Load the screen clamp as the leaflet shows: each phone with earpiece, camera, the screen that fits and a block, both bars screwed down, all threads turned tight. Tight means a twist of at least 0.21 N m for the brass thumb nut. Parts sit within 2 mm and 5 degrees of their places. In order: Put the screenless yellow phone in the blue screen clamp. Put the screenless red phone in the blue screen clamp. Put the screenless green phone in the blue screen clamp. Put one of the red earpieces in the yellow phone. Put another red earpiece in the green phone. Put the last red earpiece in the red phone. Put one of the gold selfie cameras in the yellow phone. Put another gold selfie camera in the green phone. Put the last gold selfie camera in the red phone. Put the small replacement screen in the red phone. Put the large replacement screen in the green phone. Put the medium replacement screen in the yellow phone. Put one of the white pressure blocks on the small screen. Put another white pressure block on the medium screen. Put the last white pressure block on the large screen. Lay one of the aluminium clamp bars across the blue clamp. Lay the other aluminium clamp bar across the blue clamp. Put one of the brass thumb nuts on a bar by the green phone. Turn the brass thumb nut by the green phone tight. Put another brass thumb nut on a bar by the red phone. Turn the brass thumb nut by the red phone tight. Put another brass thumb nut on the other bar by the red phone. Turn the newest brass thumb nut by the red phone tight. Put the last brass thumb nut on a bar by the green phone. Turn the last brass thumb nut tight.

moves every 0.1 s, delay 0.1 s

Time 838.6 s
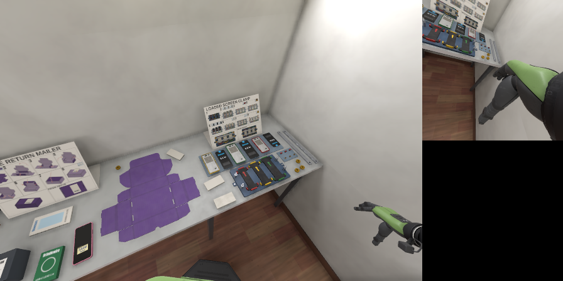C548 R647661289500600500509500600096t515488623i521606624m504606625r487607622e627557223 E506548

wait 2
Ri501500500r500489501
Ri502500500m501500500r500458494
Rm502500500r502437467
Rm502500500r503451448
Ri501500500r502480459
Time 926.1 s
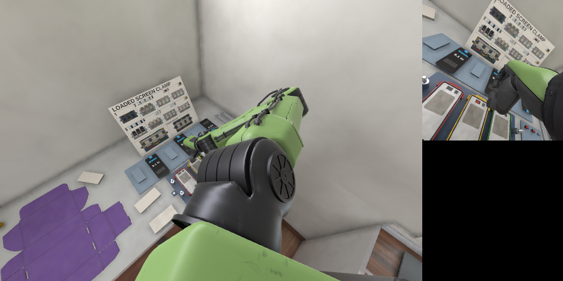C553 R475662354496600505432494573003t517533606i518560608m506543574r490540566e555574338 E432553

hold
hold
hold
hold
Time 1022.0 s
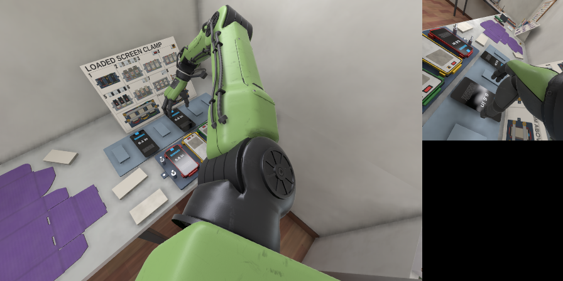C553 R462619385499600499427498432083t515498625i524596626m506596625r490540566e510534354 E432553

hold
hold
hold
R500505500e500505500
R500513500e500514500
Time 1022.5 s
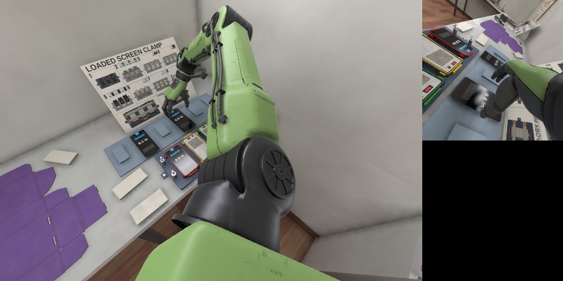C553 R462619385499600499427498432083t515498625i524596626m506596625r490540566e510534354 E432553

R500522500e500521500
R500525500e500524500
R500525500e500524500
R500521500e500522500
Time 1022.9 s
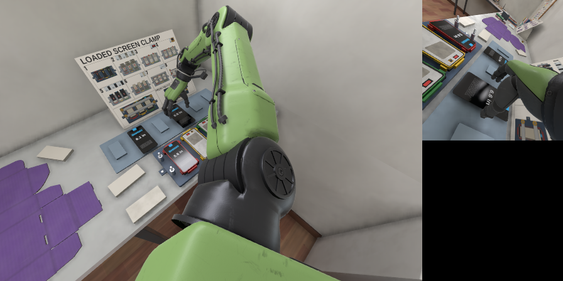C553 R462620385499600498427498432083t515498625i524596626m506596625r490540566e510533354 E432553

R500513500e500515500
hold
hold
R500500499
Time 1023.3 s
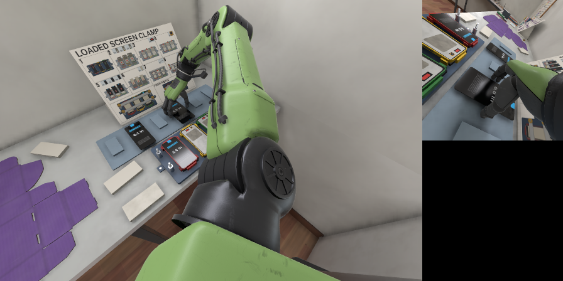C553 R462619385499600498427498432083t515498625i524596626m506596625r490540566e510534354 E432553

hold
hold
Rt500507500i500493500m500495500
Rt500510500i500490500
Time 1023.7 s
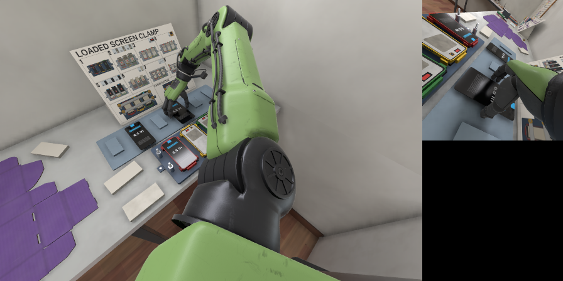C553 R462619385499600498427498432082t515498625i524596626m506595625r490540566e510534354 E432553

Rt500504500i500496500m500495500
Rt500499500i500501500m500495500
Rt500501500i500499500m500499500
Rt500506500i500497500m500499500r500500499
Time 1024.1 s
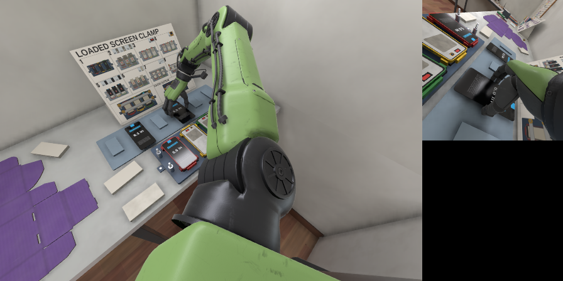C553 R462619385499600498427498432072t515503625i524590626m506589625r490540566e510534354 E432553

Rt500512500i500495500m500497500r500500497
Rt501512500i500494500m500495500
Rr500500497
Rt501512500i499493500m500493500r500500497
hold
Rm500494499r500500497
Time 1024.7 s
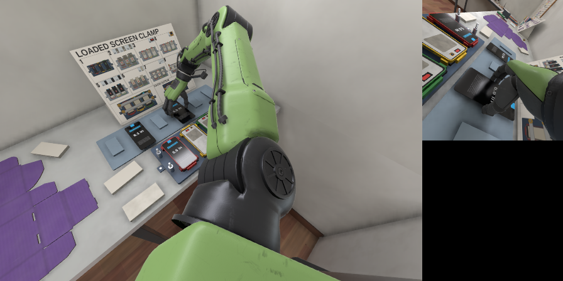C553 R462619385499600498427498432069t515505624i524589625m506589625r490540562e510534354 E432553

hold
R500498500r500501497
R500492500e500492500
R499483500e500483500
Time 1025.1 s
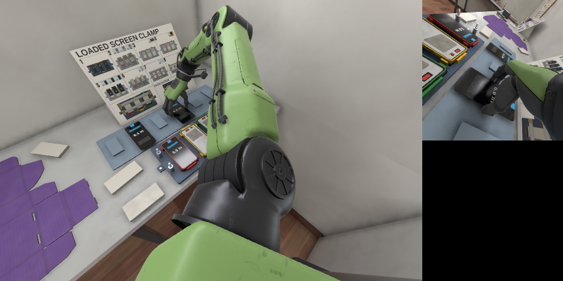C553 R462619385499600498427498432068t515505625i523588625m506589625r490541558e510534354 E432553

R500476499m500495500r500501499e500478500
R500476499e500477500
R500481499e500479500
R500489499t500512500r500501499e500487500
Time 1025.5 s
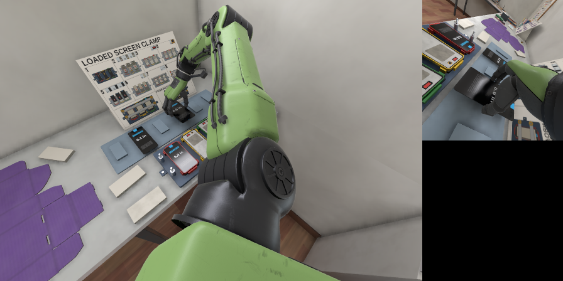C553 R462619386499600498427498432068t515505625i523588625m506589625r490542557e510535354 E432553

hold
hold
R498498500
R488489498
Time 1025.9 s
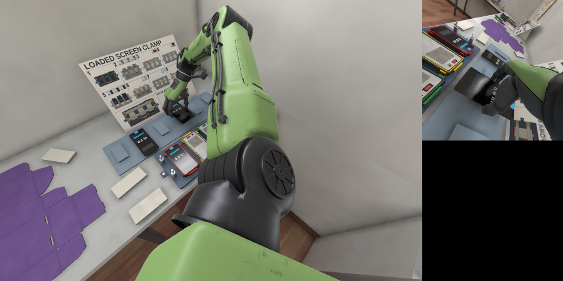C553 R462619385499600498427498432068t515505625i523588625m506589625r490543556e510534354 E432553

R479480494500499500500
R478480493
R485485495
R493492498
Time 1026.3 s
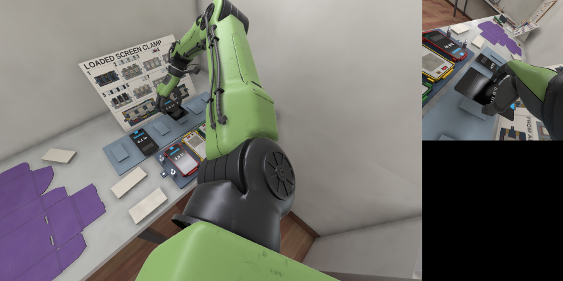C553 R455613383499600499427498431068t515505625i523588625m506589625r490543556e507530353 E432553

hold
hold
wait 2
B495500495
B483500481
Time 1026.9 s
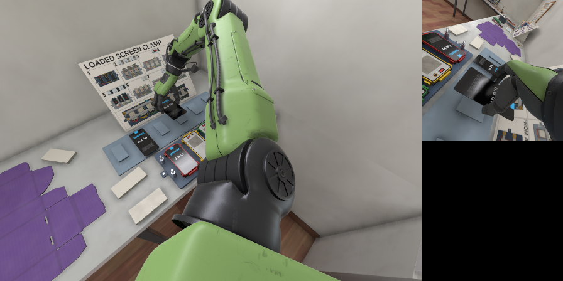C553 R454612383499600498427498431068t515505625i523588625m506589625r490543556e506529353 E432553

B469501464
R505498499 B461502455
B464501459
B478500477
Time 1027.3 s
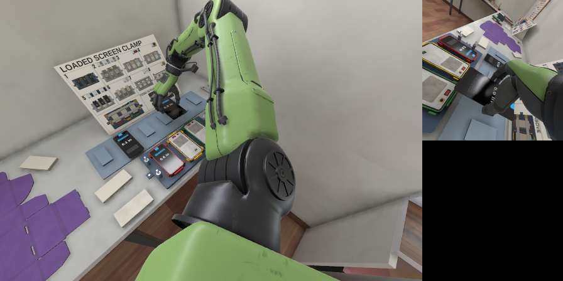C553 R454612383499600498427498431068t515505625i523588625m506589625r490543556e506529353 E432553

B487500493
R492502500 B481500501
B466500502
B454500501
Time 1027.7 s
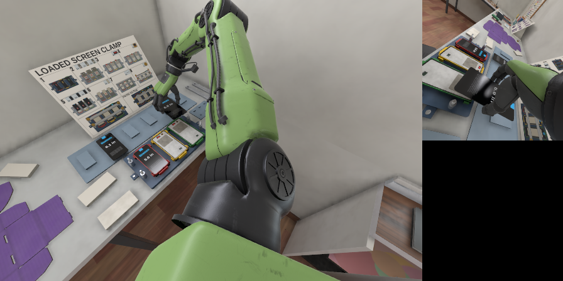C553 R454612383499600498427498431068t515505625i523588625m506589625r490543556e508529352 E432553

B452500499
B459500500
B474500500
B487500504
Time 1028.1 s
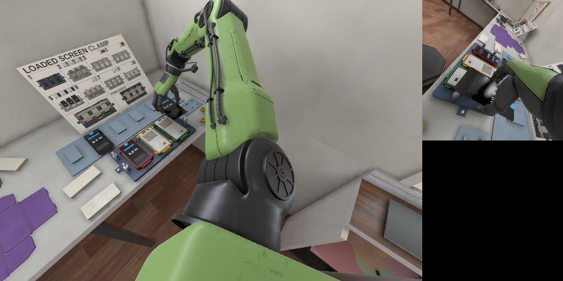C552 R453611383498600499427498431068t515505625i523588625m506589625r490543556e504529354 E432553

R498501501 B485500517
B474499534
R501498498 B465499544
B468499538
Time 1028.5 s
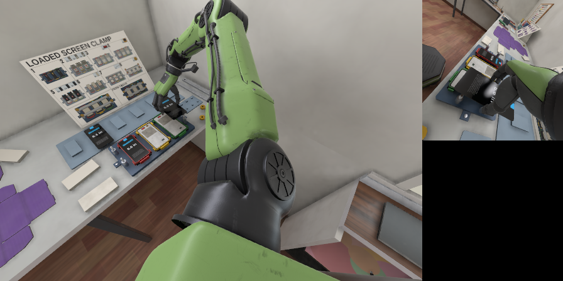C553 R454612383499600498427498431068t515505625i523588625m506589625r490543556e507529352 E432553

B480500523
hold
hold
R499501501
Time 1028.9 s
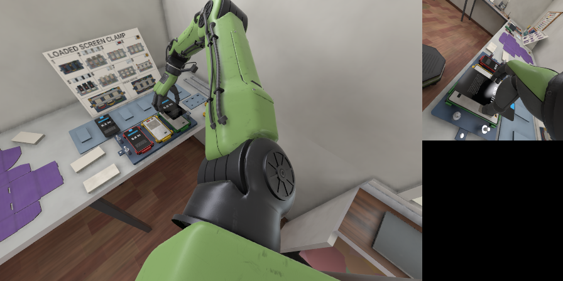C553 R453611383498600499427498431068t515505625i523588625m506589625r490543556e505529353 E432553

hold
hold
hold
hold
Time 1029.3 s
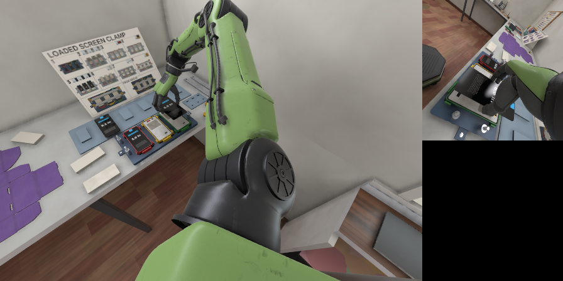C553 R454611383499600499427498431068t515505625i523588625m506589625r490543556e505529353 E432553

hold
hold
R504499500499499501500
R506498500499498502500
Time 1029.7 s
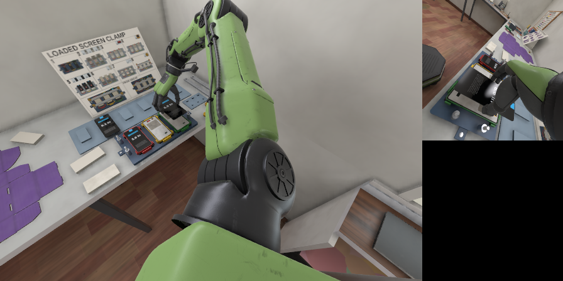C553 R454612383499600498427498431068t515505625i523588625m506589625r490543556e506529353 E432553

hold
R502499500
hold
hold
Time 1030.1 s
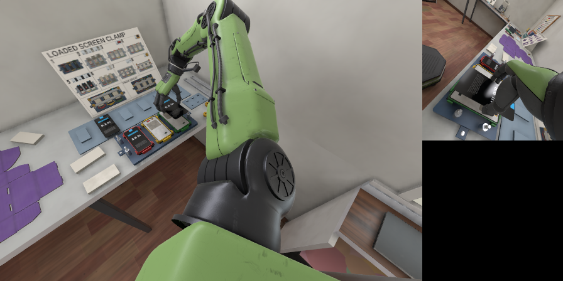C553 R455611383497600497429496430068t515505625i523588625m506589625r490543556e507529353 E432553

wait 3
R500500499500500500500
hold
hold
R501499500
hold
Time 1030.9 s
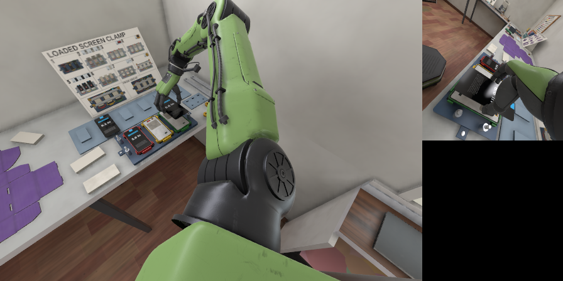C553 R455611383497600497429496430068t515505625i523588625m506589625r490543556e507530353 E432553

R500500500
R500505499e500505500
R500513499e500513500
R500521500e500520500
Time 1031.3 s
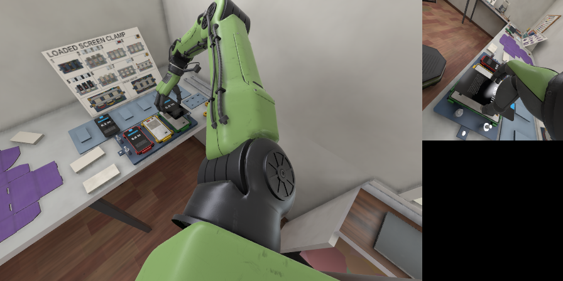C553 R456612383497600497429496430068t515505625i523588625m506589625r490543556e507529353 E432553

R499525501e500524500
R499525500e500524500
R499522500499500500500e500523500
R500515500e500519500
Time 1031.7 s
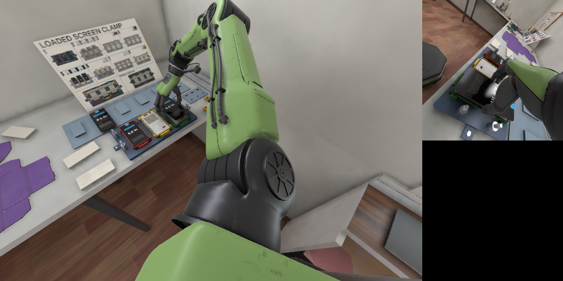C553 R456612383497600497428496430068t515505625i523588625m506589625r490543556e507529353 E432553

hold
hold
hold
hold
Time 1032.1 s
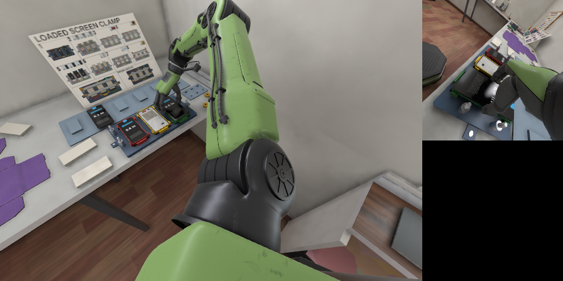C553 R455611383497600497428495430068t515505625i523588625m506589625r490543556e507530353 E432553

hold
Rt501508500i500496500m500496499
Rt500502500i500499500m500499500
Rt500499500i500501500m500501500
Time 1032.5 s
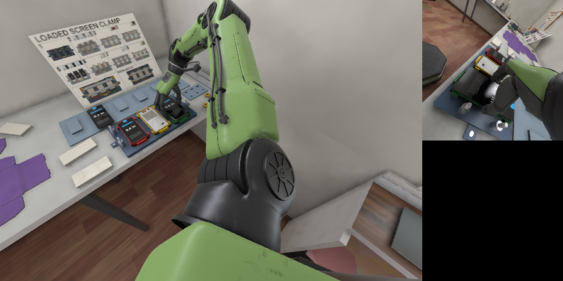C553 R456611383497600497428495430069t515505624i523589625m506589625r490543556e507530353 E432553

Rt500498500i500502500m500503500
Rt500497500i500504500m500504500
Rt500495500i500505500m500505500r500500501
Rr500499505
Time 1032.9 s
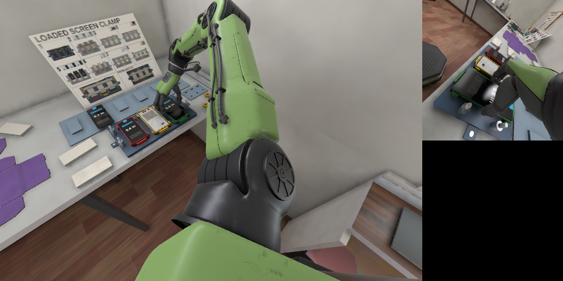C553 R456611383497600497428495430076t515502624i524592625m506593625r490543556e507530353 E432553

Rr500497506
Rr500498507
Rr500499505
hold
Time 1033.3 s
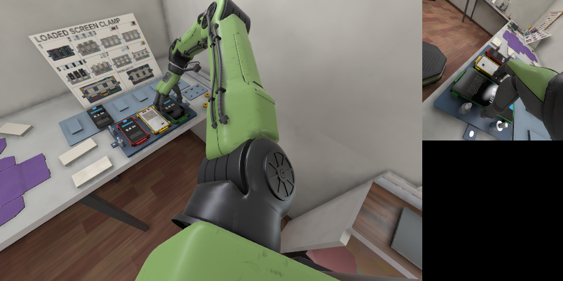C553 R456611383497600497428495430082t515498624i524595625m506595625r490540563e507530353 E432553

Rr500500502
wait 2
R500499500
R500494500e500493500
R500485500e500485500
R500477499e500478500
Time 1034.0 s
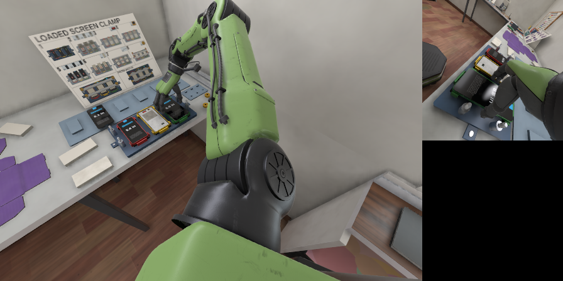C553 R456611383497600496428495430082t515498624i524595625m506595625r490540566e507530353 E432553

R500472499e500476500
R500472499e500475500
R500475499e500476500
R500482499e500478500
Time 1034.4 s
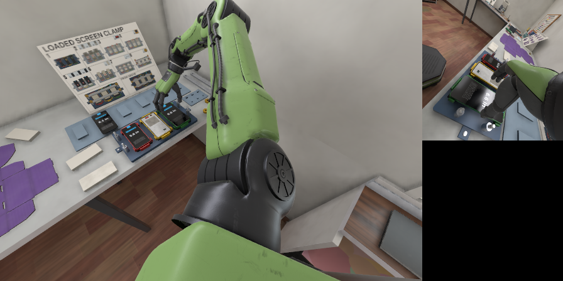C553 R455610383497600496429495430082t515498624i524595625m506595625r490540566e507529353 E432553

R501490499e500486500
hold
hold
R499500501
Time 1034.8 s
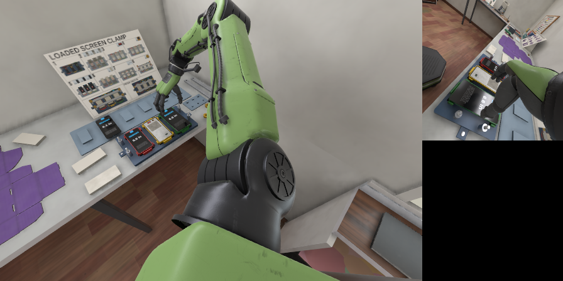C553 R456611383497600497428495430082t515498624i524595625m506595625r490540566e507530353 E432553

hold
Rt500503500i500497500m500497500
Rt500511500i500489500m500489500
Rt500512500i500488500m500488500
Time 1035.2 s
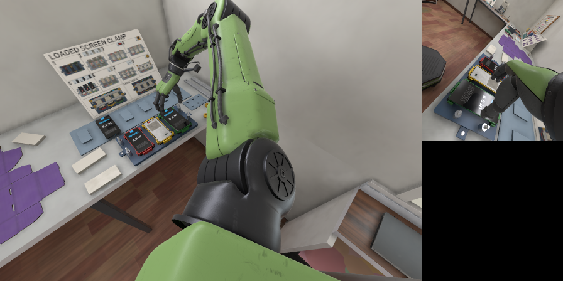C553 R456611383497600497428496430081t515499624i523594625m506595625r490540566e507530353 E432553

Rt500511500i500488500m500488500
Rt500511500i500488500m500488500
Rt500510500i500488500m500488500
Rt500509500i500488500m500488500
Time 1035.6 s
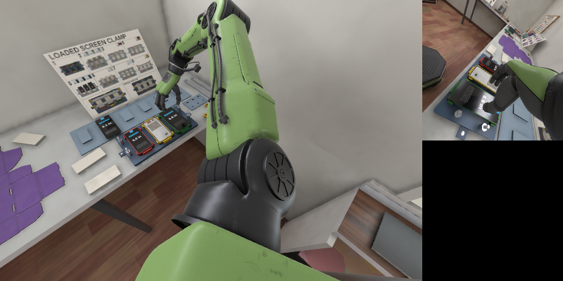C553 R456611383497600497428496430050t515513625i524578625m506579625r490540566e507530353 E432553

Rt500510500i500495500m500495500
Rt500509500i500495500m500495500
Rt501502499m500497499
Rt500501500i500498500m500498500
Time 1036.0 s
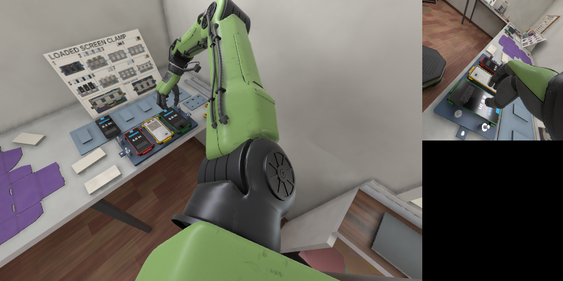C553 R455611383497600497428496430027t515526625i524567625m506568625r490540566e507530353 E432553

Rt500502500i500499500m500499500
Rt500507499i500497499m500498499r500500499
Rt500501500i500499500m500499500r500500501
Rt500499500i500501500r500500501
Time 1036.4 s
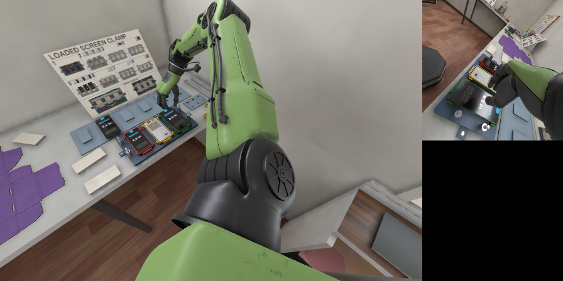C553 R455611383497600497428496430021t515529624i524564625m506565625r490540566e507530353 E432553

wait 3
Rr500500499
hold
hold
R500502500
R500507500e500507500
R499515500e500515500
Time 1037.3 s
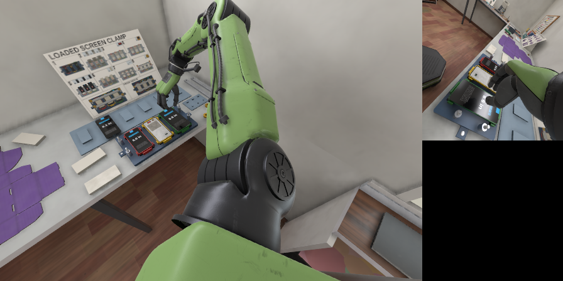C553 R456611383497600497428495430022t515528624i524565625m506565625r490540566e507530353 E432553

R499523500e500521500
R500527500e500525500
R500527501500500500500e500524500
R500523500e500523500
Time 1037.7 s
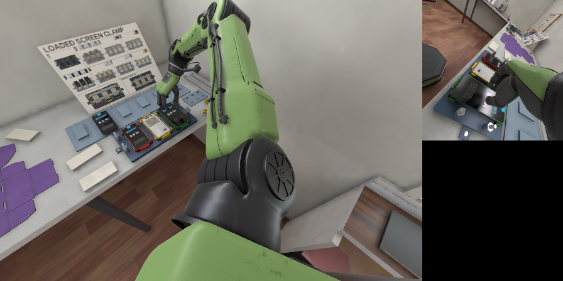C553 R456612383497600497428496430022t515528624i524565625m506565625r490540566e507530353 E432553

R499516500e500518500
hold
hold
hold
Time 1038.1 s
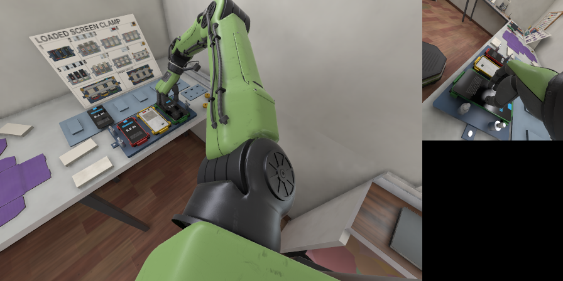C553 R455610384497600497428496430022t516528624i524565625m506565625r490540566e507529353 E432553

hold
hold
R499500498
hold
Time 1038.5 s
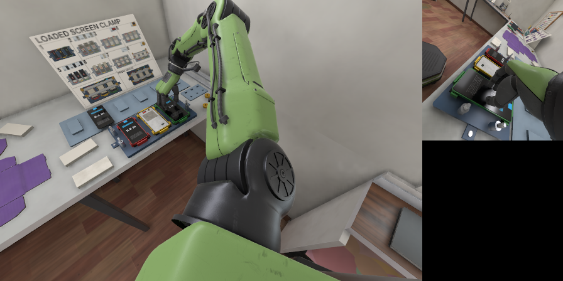C553 R455611383497600497428496430022t515528624i524565625m506565625r490540566e507529353 E432553

R498500498
R498500497t500501500
R497500497t500501501
R498500497
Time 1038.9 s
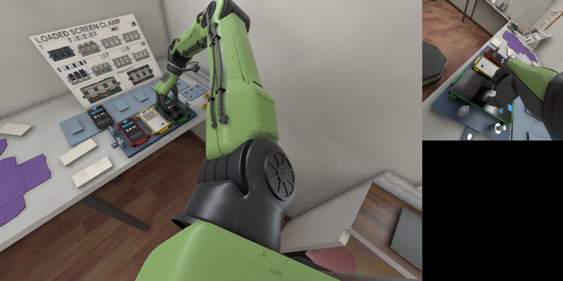C553 R454611382497600497428495430023t515528624i524565625m506565625r490540566e507529353 E432553

R499501498
Rt500502500
hold
Rt500503499
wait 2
R500500499t499502499
R500496499e501495500
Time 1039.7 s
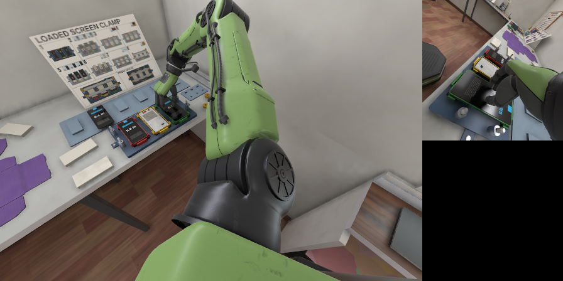C553 R454611382497600497428496430022t515529625i524565625m506565625r490540566e507529353 E432553

R500487500e501486500
R501479500t500499500e500480500
R501476499t501498500e500477500
R501478499e500477500
